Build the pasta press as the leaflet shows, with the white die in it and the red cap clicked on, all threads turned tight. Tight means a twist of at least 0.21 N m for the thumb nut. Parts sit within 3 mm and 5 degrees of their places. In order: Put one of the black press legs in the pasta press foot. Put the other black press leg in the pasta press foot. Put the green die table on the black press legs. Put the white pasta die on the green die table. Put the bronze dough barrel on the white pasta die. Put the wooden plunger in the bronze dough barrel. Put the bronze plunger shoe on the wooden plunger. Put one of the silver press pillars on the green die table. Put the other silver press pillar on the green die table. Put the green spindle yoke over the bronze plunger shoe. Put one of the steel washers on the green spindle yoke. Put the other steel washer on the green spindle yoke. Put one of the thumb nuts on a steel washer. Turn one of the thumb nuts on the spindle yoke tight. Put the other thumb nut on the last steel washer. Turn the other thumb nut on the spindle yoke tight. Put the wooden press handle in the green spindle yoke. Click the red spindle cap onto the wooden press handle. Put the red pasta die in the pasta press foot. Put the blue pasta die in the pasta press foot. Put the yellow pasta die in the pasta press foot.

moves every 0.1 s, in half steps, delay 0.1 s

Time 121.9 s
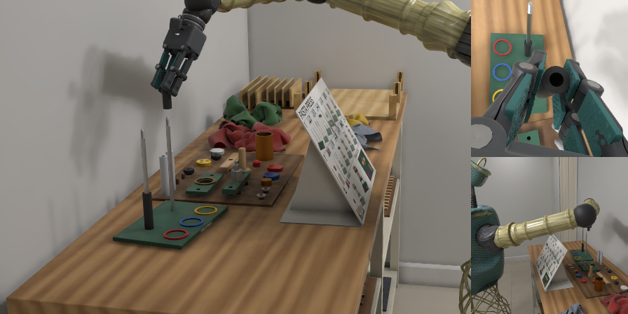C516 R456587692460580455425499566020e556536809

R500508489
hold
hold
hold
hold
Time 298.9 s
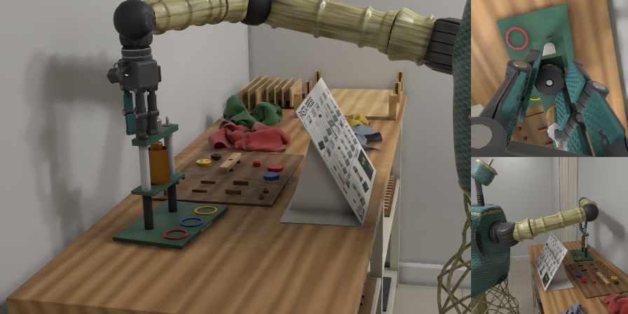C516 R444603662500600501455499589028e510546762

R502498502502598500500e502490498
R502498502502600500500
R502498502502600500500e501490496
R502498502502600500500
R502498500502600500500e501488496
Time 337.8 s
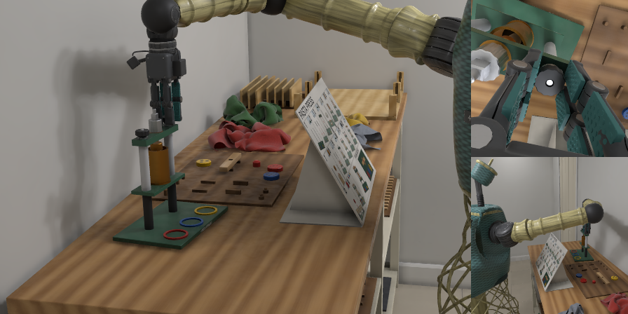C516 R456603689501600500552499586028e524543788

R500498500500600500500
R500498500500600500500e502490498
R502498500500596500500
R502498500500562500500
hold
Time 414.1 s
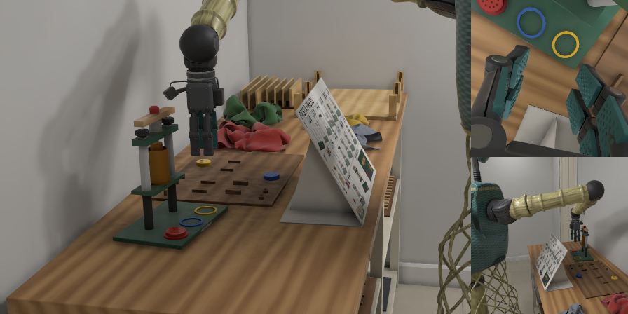C516 R480621683500600500517500599055e522515788

R553530586500508498500
R554532586500508500500
R557532587502510500500
R554530585502510500500
R555532587502508500500e582554580
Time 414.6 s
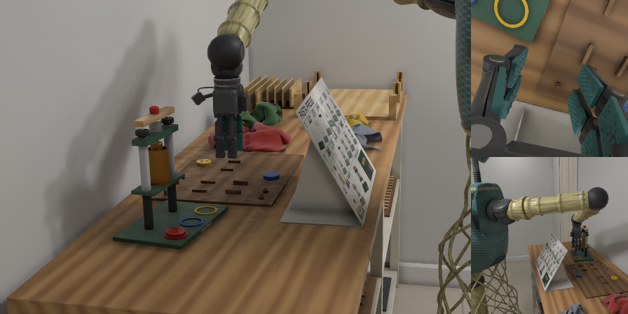C516 R494630708500600500525500597056e539525812

R555532585502508500500
R554532585502510498500
R555532587500510500500
R555532587500508500500
R557532587502508500500
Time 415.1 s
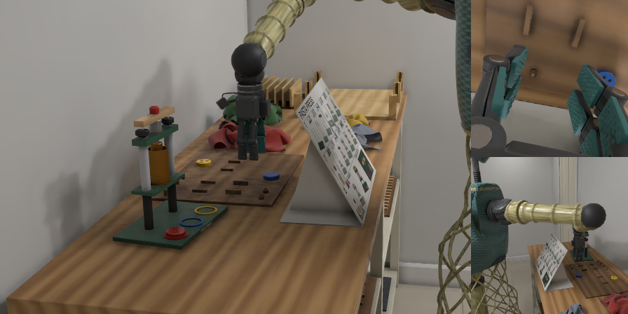C516 R508639732500600500533500594056e568544833

R552532582502508500500e616564544
R540538562502506500500e584542527
R525542538502504500500
R511532516
R501516504
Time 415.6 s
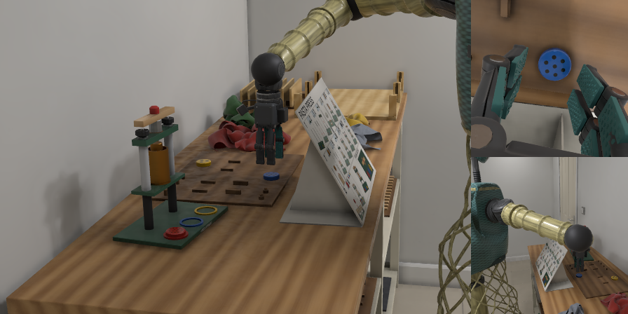C516 R518649750500600500538500592056e587555841

R500506500
hold
hold
R500498498
hold
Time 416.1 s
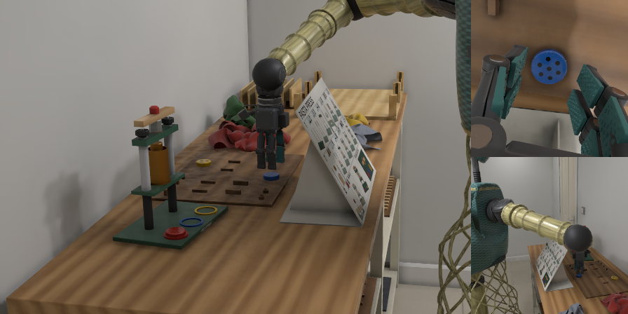C516 R518650750500600500538500592056e587555841

hold
R500514498
R500526498
R500528498
R500524500
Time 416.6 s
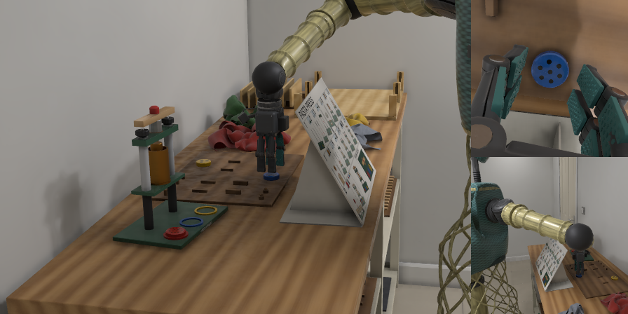C516 R518654750501600501538499592056e584553840

R502516500
R502508498
R502504498
hold
hold
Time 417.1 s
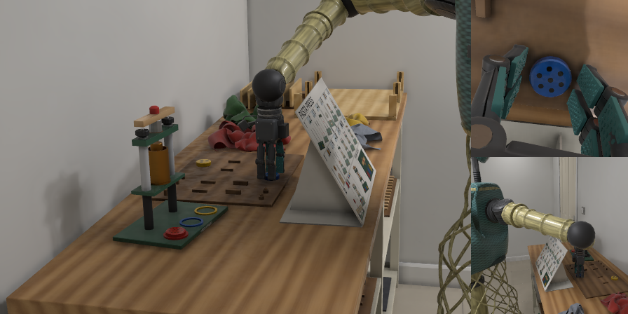C516 R518658750500600501538499592056e582552839

R500498500500500500476
hold
hold
hold
R502500498
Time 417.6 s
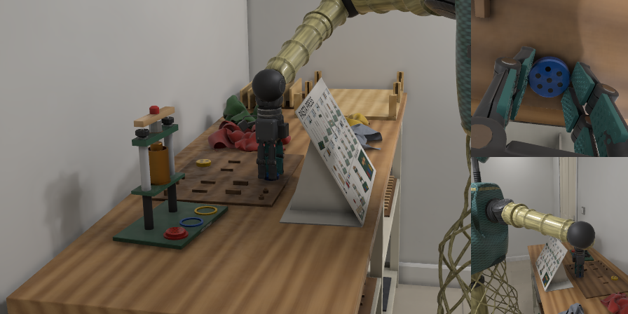C516 R518657750500600500538499592041e582552839

hold
hold
R500482498
R500462498
R497436494
R491420483
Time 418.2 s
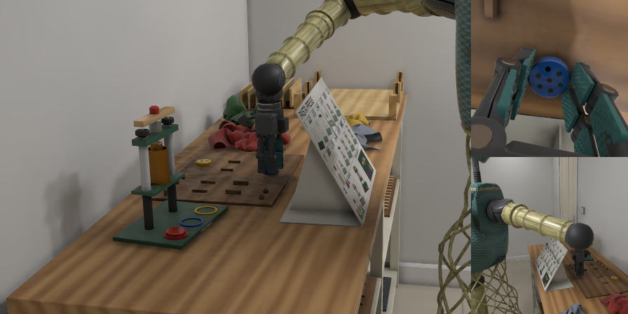C516 R518650749500600500538500592041e586554841

R471430454
R452452426
R441466411
R441468409
R445468413
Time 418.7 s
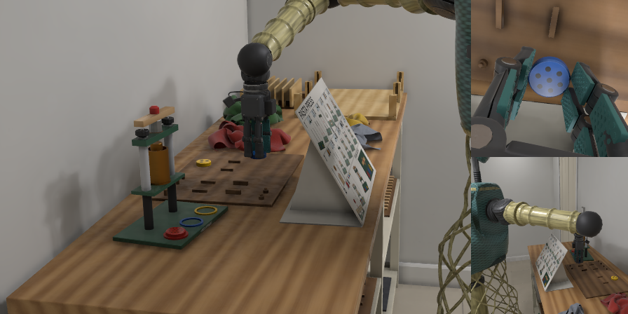C516 R506636731501600501538499592041e561540829

R447466412
R443468411
R440470409
R443470411
R445468413
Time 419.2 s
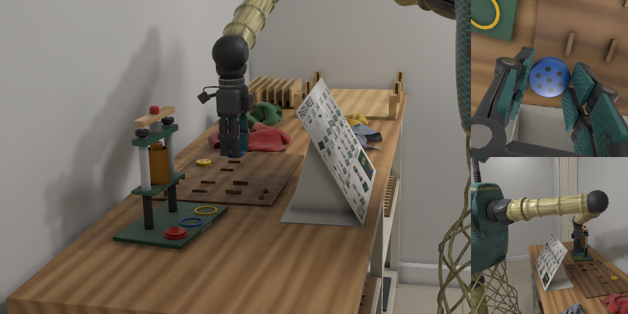C516 R491628706501600501539499592041e535522806

R445466413e434464419
R443466413e440472420
R443470413e444476417
R443470413
R444470415
